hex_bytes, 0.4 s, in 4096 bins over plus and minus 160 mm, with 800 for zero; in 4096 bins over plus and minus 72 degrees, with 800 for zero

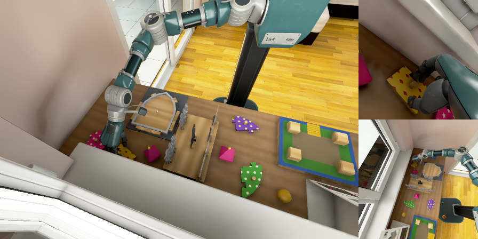R -268 627 264, -5 99 -14, -31 -15 -94, 36, tips 15 21 124, 24 72 125, 7 72 125, -10 40 66, -22 39 60. Base. Camera 669, -4 84 54, 100 5 0

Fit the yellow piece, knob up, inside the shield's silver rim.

7F88968D487B7FC802C558008518008007BA8008007A8801800800800800800800800800800
